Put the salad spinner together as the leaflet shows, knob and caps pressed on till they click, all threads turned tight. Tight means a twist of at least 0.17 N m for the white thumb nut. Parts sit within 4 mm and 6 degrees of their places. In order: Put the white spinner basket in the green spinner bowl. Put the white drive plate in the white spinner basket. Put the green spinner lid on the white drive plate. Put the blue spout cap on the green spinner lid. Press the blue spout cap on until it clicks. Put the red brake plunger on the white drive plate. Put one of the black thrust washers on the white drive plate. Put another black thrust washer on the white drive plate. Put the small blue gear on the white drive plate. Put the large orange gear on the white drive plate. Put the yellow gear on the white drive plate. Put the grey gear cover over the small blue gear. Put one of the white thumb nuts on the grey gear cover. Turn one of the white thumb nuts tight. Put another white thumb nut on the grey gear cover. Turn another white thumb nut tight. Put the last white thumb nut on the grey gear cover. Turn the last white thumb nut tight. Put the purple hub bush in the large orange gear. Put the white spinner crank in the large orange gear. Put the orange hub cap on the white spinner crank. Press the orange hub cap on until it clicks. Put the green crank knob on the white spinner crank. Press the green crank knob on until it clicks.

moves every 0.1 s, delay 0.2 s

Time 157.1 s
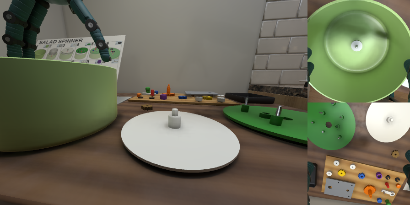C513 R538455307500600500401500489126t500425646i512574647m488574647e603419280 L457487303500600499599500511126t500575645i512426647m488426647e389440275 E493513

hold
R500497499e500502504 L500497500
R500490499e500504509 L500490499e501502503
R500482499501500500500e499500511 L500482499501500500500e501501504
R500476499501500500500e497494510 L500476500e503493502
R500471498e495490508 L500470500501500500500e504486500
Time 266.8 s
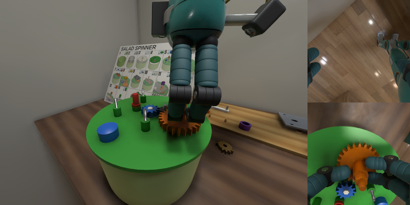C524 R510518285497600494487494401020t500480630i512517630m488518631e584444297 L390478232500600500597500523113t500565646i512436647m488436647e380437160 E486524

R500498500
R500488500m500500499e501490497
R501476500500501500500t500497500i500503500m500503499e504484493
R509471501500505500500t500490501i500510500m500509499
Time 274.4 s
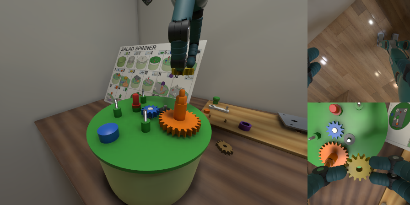C524 R509508297501600500541500591028t500476630i512521631m488521630e579433294 L390478232500600500597500523113t500565646i512436647m488436647e380437160 E486524

R499516499
R500505500
hold
hold
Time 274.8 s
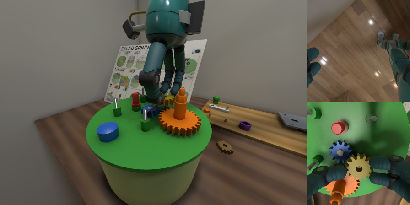C524 R506517296500600500545500589028t500476630i512521631m488521630e576437296 L390477232500600501597500523113t500565646i512436647m488436647e380437160 E486524

R501501500501500500500
R501502500
R500503500
R500504500
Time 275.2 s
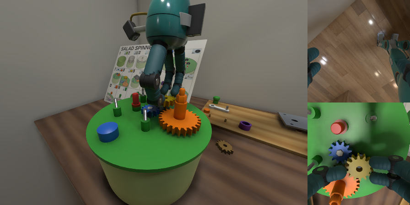C524 R506517296500600501545500589028t500476630i512521631m488521630e577437296 L390477232500600500597500523113t500565646i512436647m488436647e380437160 E486524

R500504500
R500504500
R500504500
R500503500
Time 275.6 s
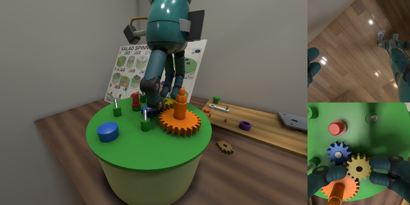C524 R506519296500600501545500589028t500476630i512521631m488521630e576438297 L390477232500600500597500523113t500565646i512436647m488436647e380437160 E486524

R500502500
hold
hold
hold
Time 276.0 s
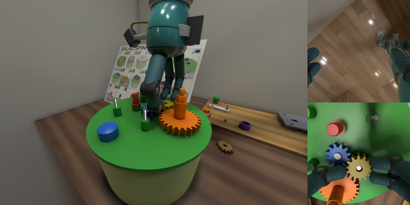C524 R506520296500600501545500589028t500476630i512521631m488521630e576438297 L390477232500600500597500523113t500565646i512436647m488436647e380437160 E486524

Rt500503498i500497499m500498499
Rt500499500i500499500m500499500
Rt500498500i500502500m500502500
Rt500497500i500503500m500503500
Ri500505500m500504500
Rt500499500
Ri500502500
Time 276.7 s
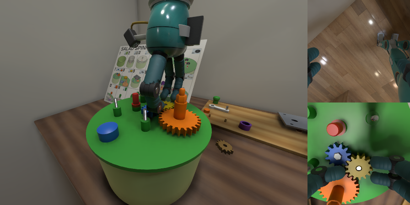C524 R506520296500600501545500589033t500473630i512523631m488524630e576438297 L390477232500600500597500523113t500565646i512436647m488436647e380437160 E486524

Rm500501500
R500493500
R500480500
R500472500
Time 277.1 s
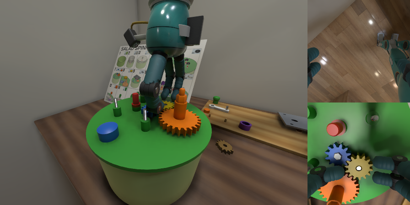C524 R506519296500600500545500589035t500473630i512525631m488525631e576438297 L390477232500600500597500523113t500565646i512436647m488436647e380437160 E486524

R500472500
R500481500
R500491500
hold
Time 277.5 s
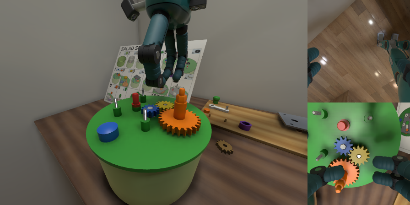C524 R506508296500600501545500589035t500473630i512525631m488525631e578433294 L390477232500600501597500523113t500565646i512436647m488436647e380437160 E486524

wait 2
Rt500499502i500502502m500502502
Rt500489510i500512510m500512510
Rt500471517i500530517m500530517
Rt500462514i500537514m500537514
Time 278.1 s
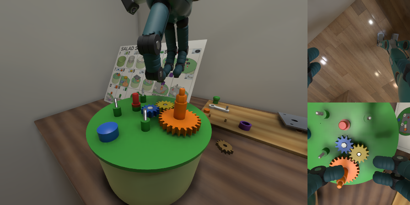C524 R506508296500600501545500589049t500466637i512533638m488533638e578433294 L390477232500600500597500523113t500565646i512436647m488436647e380437160 E486524

Rt500465505i500531506m500531506
Rt500479499
Rt500490498i500510498m500510498
hold
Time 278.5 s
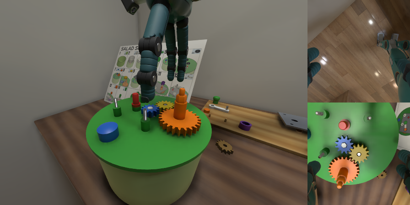C524 R506508296500600500545500589123t500428646i512569648m488568648e578433294 L390477232500600500597500523113t500565646i512436647m488436647e380437160 E486524

Rm500504499
R507501497t500505500i500496500m500495500
R520503492i500495500e519497493
R533504487500501500500t500505500i500495500
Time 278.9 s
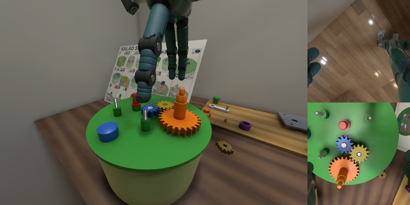C524 R508508295500600501545500589125t500428646i512570647m488570647e580433294 L390478232500600500597500523113t500565646i512436647m488436647e380437160 E486524

R544505483500502500500t500504500i500496500m500496500
R550508482500502500500i500496500
R552507483500502500500t500503500
R553507487500502500500t500499500i500499500
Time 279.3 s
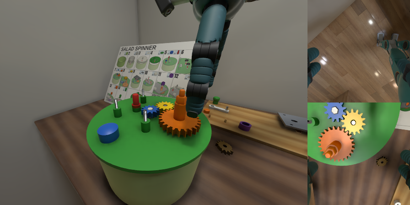C524 R525511288499600501547499588115t500433646i512565647m488565647e597433287 L390478232500600500597500523113t500565646i512436647m488436647e379438160 E486524

R554507492499503499500t500504501i500497501m500496501
R554507498499503499500t500501500i500500499m500499500
R553507503500502500500t500504500i500497500m500497500
R553507508500502500500t500500499i500501500m500501500
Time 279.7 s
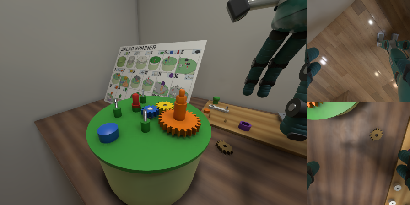C524 R549514284499600500551500586110t500435646i512563647m488563647e620438270 L390478232500600501597500523113t500565646i512436647m488436647e379438160 E486524

R553508512500503499500m500502499
R552508516500503499500
R551507518500503499500i500501500
R551507518500503499500
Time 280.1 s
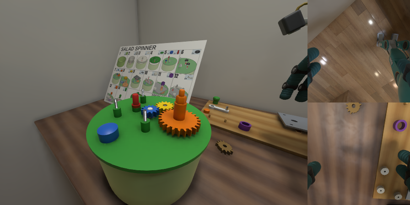C524 R575518290499600500554500584111t500435646i512564647m488564647e634443249 L390478232500600501597500523113t500565646i512436647m488436647e379438160 E486524

R551507518500503499500e508506476
R551507519501503500500e506506480
R550507519501503500500e504504485
R551508518e502502491
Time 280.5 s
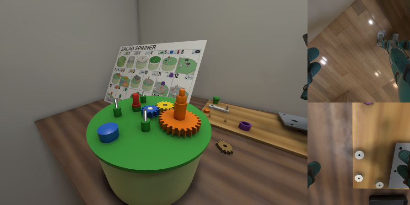C524 R595520297499600500558501582112t500435645i512564647m488564646e637445238 L390478232500600500597500523113t500565646i512436647m488436647e380437160 E486524

R551509518500502499500e501502497
R550512518501503499500
R548517518
R538521514500501499500
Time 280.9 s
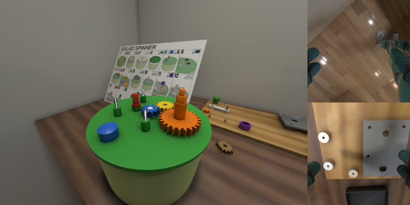C524 R618524304499600500561500579112t500435645i512564647m488564646e638446235 L390478232500600501597500523113t500565646i512436647m488436647e380437159 E486524

R521523508
R509519503
hold
hold
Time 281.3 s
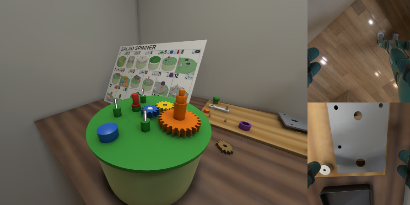C524 R629534308500600500562500579112t500435645i512564647m488564646e637446240 L390478232500600500597500523113t500565646i512436647m488436647e379437160 E486524

R499500500
hold
R500505500500501500500
R500512500
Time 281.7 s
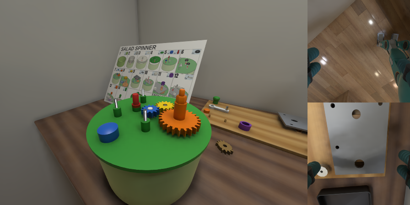C524 R629534308500600500562500579112t500435645i512564647m488564646e637446240 L390478232500600501597500523113t500565646i512436647m488436647e380437160 E486524

R500518500
R500519500
R500517500
R500515500
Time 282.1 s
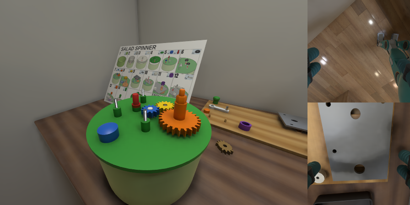C524 R629542308500600500562500578112t500435645i512564647m488564646e636447243 L390478232500600500597500523113t500565646i512436647m488436647e380437160 E486524

R500511500
hold
hold
Rt500505500i500497499m500495500
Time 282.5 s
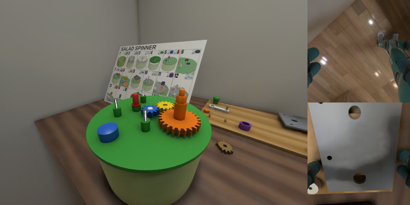C524 R629545308500600500562500578112t500435645i512564647m488564646e636447246 L390478232500600500597500523113t500565646i512436647m488436647e380437160 E486524

Rt500511500i500490499m500488500
Ri500489499
Ri500495500m500494500
Rt500500501i500498501m500497501
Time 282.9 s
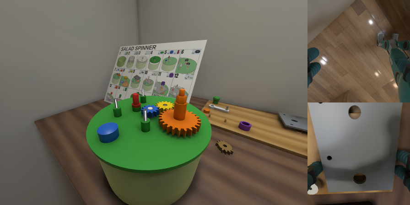C524 R629545308500600500562500578099t500441645i512557646m488557646e636447246 L390478232500600500597500523113t500565646i512436647m488436647e380437160 E486524

Rt500507502i500494501m500492501
Rt500515502i500488501m500487501
Rt500517501i500488501m500487501
Rt500519500i500485500m500484500
hold
Ri500485501
Ri500486501
hold
R500498499
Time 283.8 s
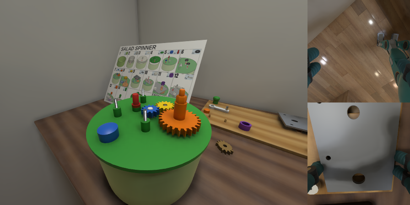C524 R629545308500600500562500578096t500442646i512555646m488555646e636447246 L390478232500600500597500523113t500565646i512436647m488436647e380437160 E486524

R499487499
R496474499
R483466495
R470463490
R461466487500499500500
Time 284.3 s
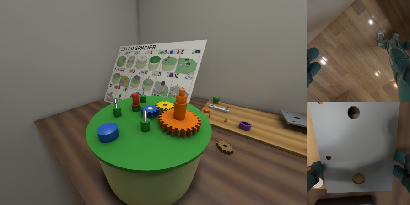C524 R626536307500600500562500578096t500442646i512555647m488555646e637446240 L390478232500600500597500523113t500565646i512436647m488436647e379437160 E486524

R457471485e502502490
R454473484
R454475484499499500500
R454476484
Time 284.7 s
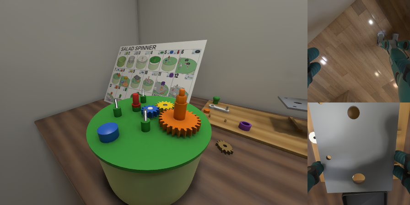C524 R610523302501600501562499579096t500442646i512555647m488555646e638446235 L390478232500600500597500523113t500565646i512436647m488436647e380437160 E486524

R453476484499499501500
R452477485
R452478486499499501500
R451480487500498500500
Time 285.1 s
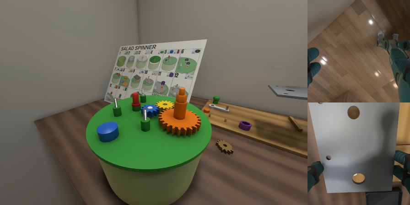C524 R589512295501600501561499579096t500442646i512555647m488555646e637444240 L390477232500600500597500523113t500565646i512436647m488436647e380437160 E486524

R449482489
R448485491499499501500e477485540
R447487493499499501500e472482542
R447489495e466481542
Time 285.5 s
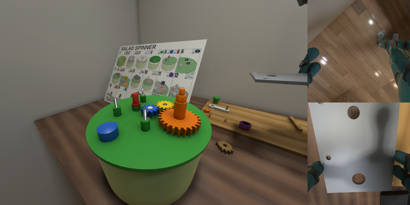C524 R567504290501600501559499581096t500442646i512555647m488555646e629439256 L390477232500600500597500523113t500565646i512436647m488436647e379437160 E486524

R446492497499499500500
R446493499
R445494499500499501500
R446496499
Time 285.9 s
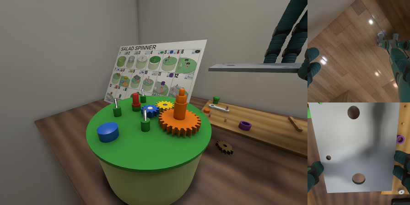C524 R540499288501600500558499582096t500442646i512555647m488555646e612431275 L390478232500600500597500523113t500565646i512436647m488436647e380437160 E486524

R446497499e449490527
R446502500e447492523
R450508500500499501500e449497519
R466515500e465503514
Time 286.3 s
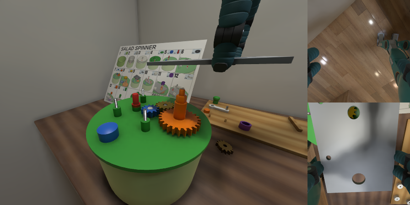C524 R516498289501600500557499582096t500442646i512555647m488555646e588427288 L390478232500600501597500523113t500565646i512436647m488436647e379438160 E486524

R483519500
R495513500
hold
hold
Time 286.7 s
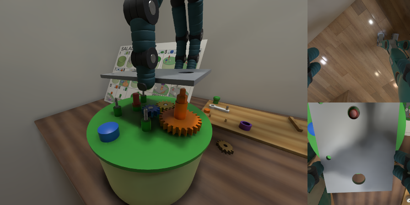C524 R506505288500600500557500582096t500442646i512555647m488555646e577429292 L390477232500600500597500523113t500565646i512436647m488436647e380437160 E486524

hold
R500502500502500502500
R500504500503500504500
R501507499502499503500
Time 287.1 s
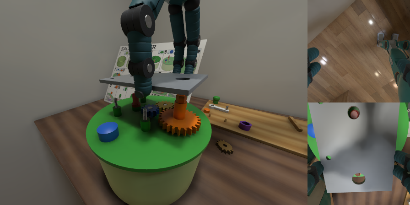C524 R506505289500600501557500582096t500442646i512555647m488555646e578429292 L390477232500600501597500523113t500565646i512436647m488436647e380437160 E486524

R500510499
R500507500
hold
hold
